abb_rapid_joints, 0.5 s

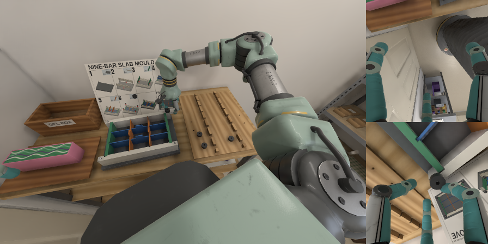R joints 102 37 -110 95 -109 91 -154, 532 -208 89, 0 0 -100, 100 4 0, 45, tips 0 -30 147, 21 24 146, -26 15 147. L joints 129 65 -93 128 -105 133 -72, 316 301 299, 0 0 -100, 0 -100 0, 142, tips 0 82 147, 71 -41 147, -71 -41 147. Torso joints 361. Base. Head -28 50. Camera 95 -37 540, 56 -30 -77, -47 -88 0
T_ROB_R: MoveAbsJ [101.9,36.8,-110.0,94.5,-108.9,91.2,-154.4], vmax, fine, tool0;
T_ROB_R: g_MoveTo 45.4;
T_ROB_R: Set_thumb [0.0,-30.1,146.9];
T_ROB_R: Set_index [21.2,24.2,146.2];
T_ROB_R: Set_middle [-25.8,14.8,146.9];
T_ROB_L: MoveAbsJ [129.2,64.9,-92.8,127.6,-105.2,132.8,-72.1], vmax, fine, tool0;
T_ROB_L: g_MoveTo 142.1;
T_ROB_L: Set_thumb [0.0,82.0,146.6];
T_ROB_L: Set_index [71.1,-41.1,146.5];
T_ROB_L: Set_middle [-71.1,-41.0,146.5];
Set_torso [360.8];
Set_base [0.0,0.0,0.0];
Set_head [-28.3,50.2];

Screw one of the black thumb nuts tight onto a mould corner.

T_ROB_R: MoveAbsJ [104.1,36.0,-109.5,94.6,-107.4,93.3,-155.5], vmax, fine, tool0;
T_ROB_R: g_MoveTo 43.3;
T_ROB_R: Set_thumb [0.0,-29.8,146.9];
T_ROB_R: Set_index [27.7,8.9,146.4];
T_ROB_R: Set_middle [-25.9,14.8,147.0];
T_ROB_L: MoveAbsJ [129.4,65.1,-92.7,127.8,-105.1,132.9,-72.1], vmax, fine, tool0;
Set_base [0.0,0.1,0.0];
